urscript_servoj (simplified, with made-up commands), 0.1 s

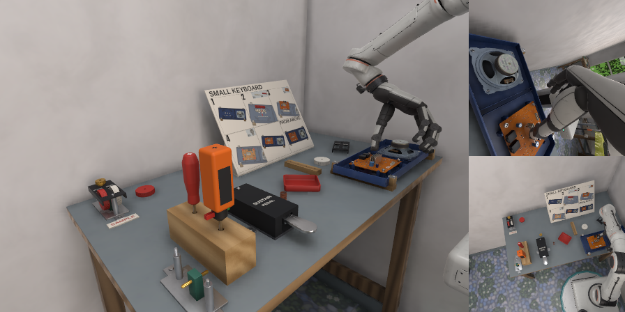R joints 13 20 99 -59 126 83, 427 -139 83, -22 30 -93, -82 -57 1, 121, tips 23 -7 177, 27 143 178, 6 127 178, -18 112 173, -34 90 153. Torso joints 441. Camera 55 762 364, 77 -55 -33, -59 -80 -4
servoj([0.2325, 0.3515, 1.7311, -1.0372, 2.1946, 1.4496])
rq_move(29)
set_thumb([0.023, -0.007, 0.177])
set_index([0.027, 0.143, 0.178])
set_middle([0.006, 0.127, 0.178])
set_ring([-0.018, 0.112, 0.173])
set_little([-0.034, 0.090, 0.153])
set_torso([0.441])

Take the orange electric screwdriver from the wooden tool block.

servoj([0.2325, 0.3519, 1.7301, -1.0379, 2.1962, 1.4486])
rq_move(1)
set_thumb([0.022, -0.016, 0.175])
set_index([0.030, 0.149, 0.176])
set_middle([0.006, 0.149, 0.178])
set_ring([-0.017, 0.142, 0.174])
set_little([-0.039, 0.144, 0.148])
